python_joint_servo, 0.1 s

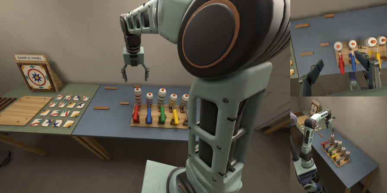R joints -32 19 7 83 -6 70 23, 469 308 328, 15 4 -99, 28 -96 0, 110. Torso joints 397. Base. Camera -1 152 675, 68 14 -72, 21 -98 0
arm.servo_j([-0.551, 0.325, 0.117, 1.453, -0.099, 1.225, 0.406])
arm.gripper.move(0.110)
torso.move(0.397)
base.move(0.000, 0.000, 0.000)

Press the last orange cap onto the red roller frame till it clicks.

finish()
